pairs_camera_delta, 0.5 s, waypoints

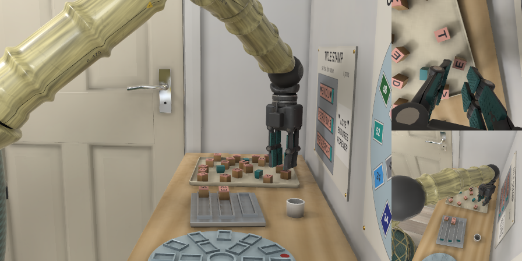R 228 78 1158, 1 99 17, 75 11 -65, 30. Camera 1150, -1 -98 -18

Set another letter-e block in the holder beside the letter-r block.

position x=+0 y=+24 z=+6 rotation rx=+0.3 ry=+0.2 rz=+0.0
